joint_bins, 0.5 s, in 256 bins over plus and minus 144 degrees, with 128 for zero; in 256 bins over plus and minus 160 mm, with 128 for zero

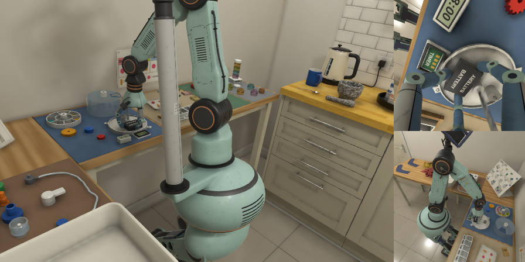R joints -19 0 136 -7 33 22, 282 102 27, 3 1 -100, 100 3 3, 59, tips 0 -24 144, 40 20 146, -39 20 146. Torso joints 196. Base. Camera -640 677 582, 62 -63 -47, -68 -73 10

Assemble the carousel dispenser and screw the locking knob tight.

128 125 127 129 132 127 155 128 108 130 129 131 128 125 132 128 128 128 128 128
